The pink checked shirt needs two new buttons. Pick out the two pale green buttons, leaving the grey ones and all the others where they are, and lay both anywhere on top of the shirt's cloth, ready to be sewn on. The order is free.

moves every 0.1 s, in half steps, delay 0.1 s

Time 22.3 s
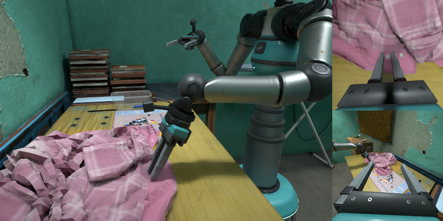C519 R511508489449513415414499552080e584552545 L490582361459590487470500595019e582524369

L502482500
L502466500500500500540
L502448500500500500540
L506434502500500500540
L512420506500500500540
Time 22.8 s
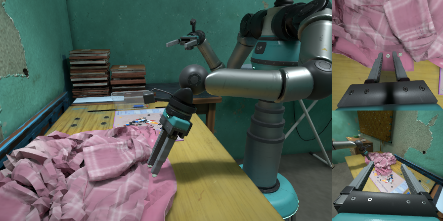C519 R511508489449513415414499552080e584552545 L490573361459590487470500595037e583520366

L518414505500500500539
L520422505
L518440505
L512458504
L508472502
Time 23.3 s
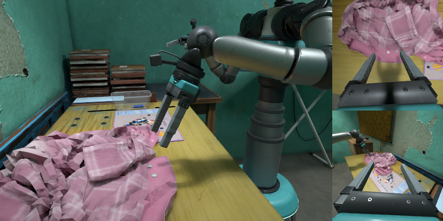C519 R511508489449513415414499552080e584552545 L494555362459590487470500595077e585515362

L504488502
hold
hold
hold
hold
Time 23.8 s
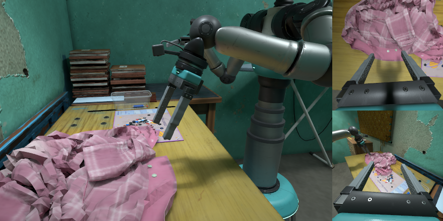C519 R511508489449513415414499552080e584552545 L496551363459590487470500595080e585513361

hold
hold
hold
hold
hold
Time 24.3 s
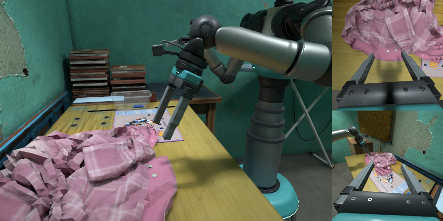C519 R511508489449513415414499552080e584552545 L495551363459590487470500595080e585513361

done
